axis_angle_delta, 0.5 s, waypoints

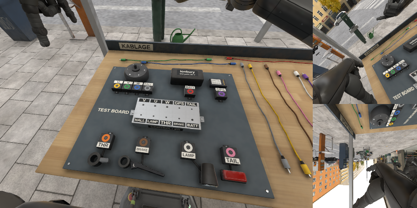R 664 34 363, 65 59 48, -21 75 -63, 72, tips 15 -12 123, 16 105 124, 6 44 74, -10 40 66, -21 39 59. L 430 279 291, 0 0 -100, -100 0 0, 72, tips 15 12 123, 16 -105 124, 6 -44 74, -10 -40 66, -22 -39 60. Base. Camera 149 11 418, 57 9 -82, 12 -99 -2

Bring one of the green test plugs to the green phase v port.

right position: 9.7 -9.1 -3.2; rotation: 0.64 0.14 -0.76 39.8; gripper: 7.1; thumb: 0.0 0.0 0.0; index: 0.0 0.0 0.0; middle: 0.0 0.0 0.1; ring: 0.0 0.0 -0.1; little: 0.0 0.0 0.1
left position: 0.0 0.0 0.1; gripper: 7.2; thumb: 0.0 0.0 0.0; index: 0.0 0.0 0.0; middle: 0.0 0.0 0.1; ring: 0.0 0.0 0.0; little: 0.0 0.0 0.0
base: 0.0 0.0 0.0
